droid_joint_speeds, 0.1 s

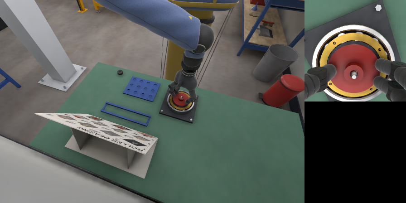R joints 87 26 -117 116 -66 -14 -55, 580 -69 81, -1 0 -100, -62 -79 1, 59, tips 0 -41 177, 15 40 178, -15 41 178. Torso joints 908. Base. Camera 1049 -172 707, -56 -6 -83, -11 99 0

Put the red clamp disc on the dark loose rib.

[-0.01, 0.00, -0.01, 0.00, 0.01, -0.01, 0.00, 0.71, 0.000, 0.000, 0.000, 0.000, 0.000, 0.000, 0.000, 0.000, 0.000, -0.001, 0.000, 0.000, 0.00]
